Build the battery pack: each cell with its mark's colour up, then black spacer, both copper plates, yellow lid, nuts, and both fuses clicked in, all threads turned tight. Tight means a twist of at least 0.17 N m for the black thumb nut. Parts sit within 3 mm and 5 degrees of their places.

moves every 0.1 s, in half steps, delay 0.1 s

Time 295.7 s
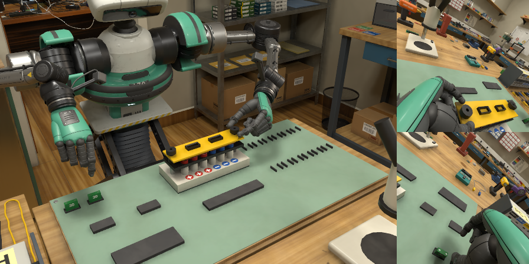C529 R440619431505600493552491415019t515523625i515571625m506544574r490540566l478539559e341587472 L525622474419542458454500589021t515478624i515428625m507457574r490459564l479461559e561594600

Lr500500502l500500501
R505496503502500496500 L502494501t500499500i500501500
R530478512510500485500 L510460503499508493500t500493499i501507499r500501500
R558462522519502471500 L524424505497516483500t500499500i500501500r500501500
R575460529526502462500 L540410509496526473500t500491498i501509498m500500499r500500499l501500499
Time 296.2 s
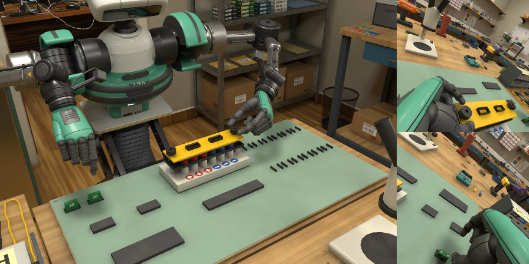C529 R444617433512599497551491415019t515523625i515571625m506544574r490540566l478539559e343585470 L526616475419544461457502590016t515475624i516432625m507457574r490460566l478461560e561593600

R581470531530502457500 L550418512493534465500t499503501i499497501m499500501r500500501l501500500
R581484531531504455500 L553432511492538462500t500503501
R580494533529504454500 L553448511493540461500t500505501i499495501r500500501e513494460
R580502533529502454500 L550464512495540462500
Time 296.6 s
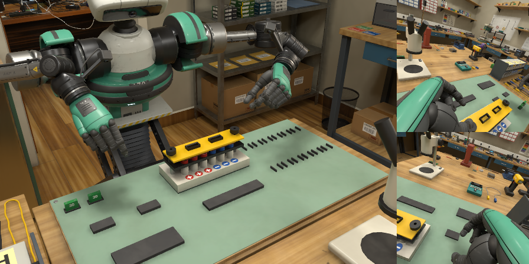C529 R462611440542589517547495412019t515523625i515571625m506544574r490540566l478539559e347583466 L537601477426563477482514597018t515476624i515430626m506457574r490460566l479461560e564592594

R580510533529502456500e522498478 L547476512493538461500
R581520531525502463500 L546490512493538461500
R574528530519502471500 L546496512493538461500
R547522519511502483500 L546498512495538462500
